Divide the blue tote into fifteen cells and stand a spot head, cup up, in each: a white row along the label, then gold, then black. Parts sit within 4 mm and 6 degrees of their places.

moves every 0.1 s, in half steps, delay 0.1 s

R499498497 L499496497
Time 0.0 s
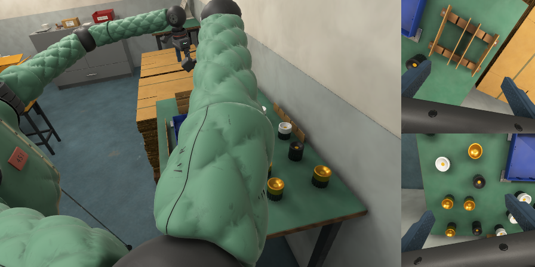C537 R507583382500600500457500590110e486545258 L468604529500600500457500590110e344564551

B501496500
B503486500
L500496496 B507473500
B510461500
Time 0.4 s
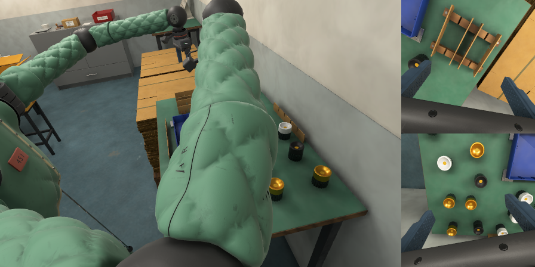C537 R509583380500600499457501590110e488545256 L470604527500600500457500590110e346564549

B512450500
B514444501
B515441501
B514442500
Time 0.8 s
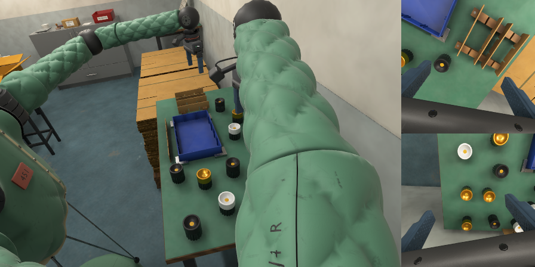C537 R524584361500600500457500590110e500546240 L485604509500600500457500590110e359564533

B513445499
B511453499
R496496500 B509465500
B506478500
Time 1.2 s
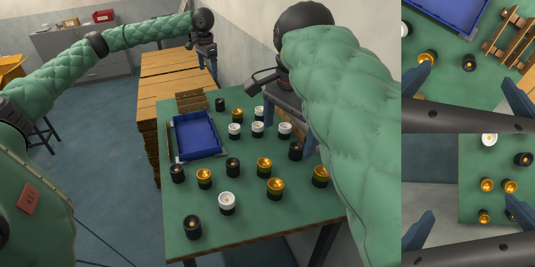C537 R537584344500600500457500590110e515545223 L498604492500600500457500590110e372564516

hold
hold
hold
hold
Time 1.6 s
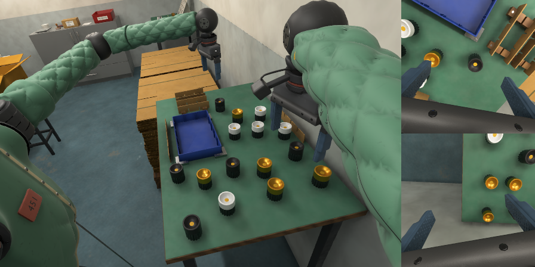C537 R539583343500600500457500590110e519545219 L500604491500600500457500590110e376564511

hold
hold
hold
hold
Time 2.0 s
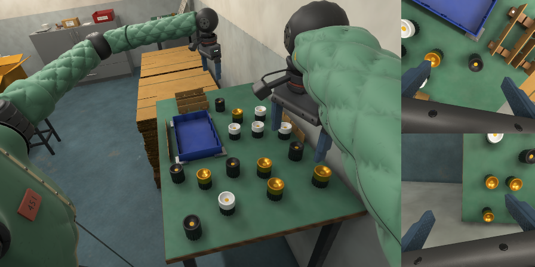C537 R539583342500600500457500590110e519545218 L501604490500600500457500590110e376564511

R499496478 L515502489502504501460
R503498451 L535510480502510501460
R511498418 L549514471506520502460
R513498397e468522428 L552514470510530502460
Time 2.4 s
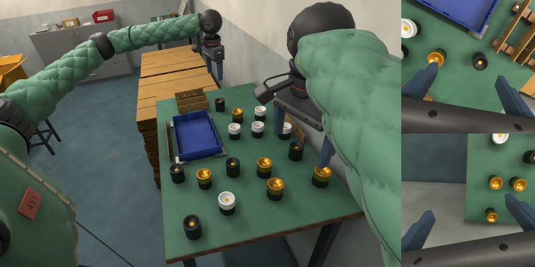C537 R540583336500600500457500590110e517547214 L505606488499600501461499592078e380565510

R514498386e460522420 L552512470512536503460
R510498389e460528424 L546512474510538502460
R509498402e464526437 L544514478511538500478
R507498423e472522453 L545514480511536500500
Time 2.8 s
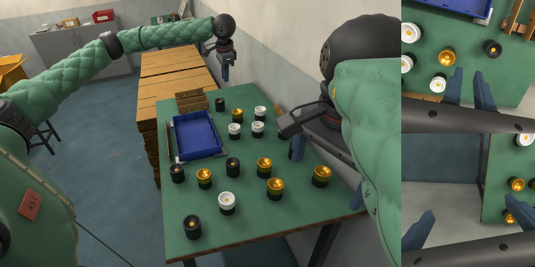C537 R543583314500600500457500590110e508551196 L516609482498600508486491599014e392564507

R506496446e483516473 L548514479511538500500
R503496467e492508488 L548514479512538498500
R500496485 L546516478512538498500
R497496497 L546514478512536497500
